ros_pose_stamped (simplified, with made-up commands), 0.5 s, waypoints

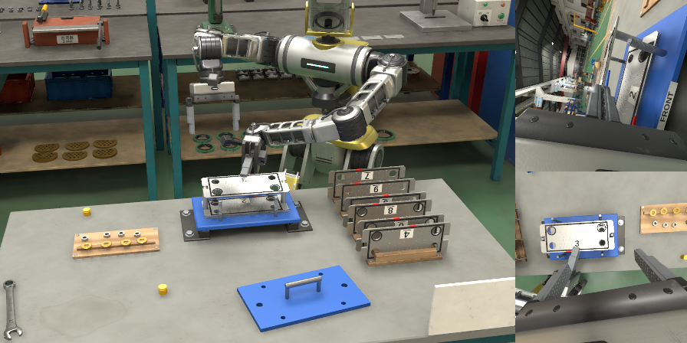R 608 -74 265, 22 17 -96, 74 -67 5, 110. L 568 -5 122, 94 31 -14, -11 -9 -99, 3. Base. Camera 2045 847 1002, -78 -43 -45, -48 88 1
right_pose: {position: {x: 0.6082, y: -0.0743, z: 0.2647}, orientation: {x: -0.903, y: -0.406, z: -0.137, w: 0.033}}
right_gripper: {position: 0.1100}
left_pose: {position: {x: 0.5682, y: -0.0051, z: 0.1219}, orientation: {x: -0.623, y: 0.425, z: -0.398, w: 0.522}}
left_gripper: {position: 0.0033}
base: {forward: 0.0000, left: 0.0000, turn_left: 0.000}

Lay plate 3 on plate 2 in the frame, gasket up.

right_pose: {position: {x: 0.6081, y: -0.0743, z: 0.2648}, orientation: {x: -0.903, y: -0.406, z: -0.137, w: 0.033}}
left_pose: {position: {x: 0.5690, y: -0.0051, z: 0.0784}, orientation: {x: -0.621, y: 0.424, z: -0.398, w: 0.525}}
left_gripper: {position: 0.0000}
base: {forward: -0.0002, left: 0.0000, turn_left: 0.000}
